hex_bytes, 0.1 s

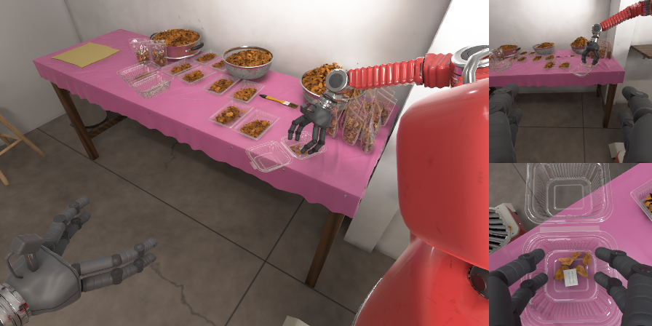R 198 625 755, -42 88 -20, -43 0 90, 64, tips 18 -40 147, 18 40 147, -18 40 147, -18 -40 146. L -218 406 261, 44 27 85, 87 11 -48, 126, tips 18 74 147, 18 -74 147, -18 -74 147, -18 74 147. Camera 1414, 0 69 72, 100 0 0

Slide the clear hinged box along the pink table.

7FD7A780379C80B8CF7EA8008008008008008008008008008008008008038047FF800800800000800800800800800800800800800800800800
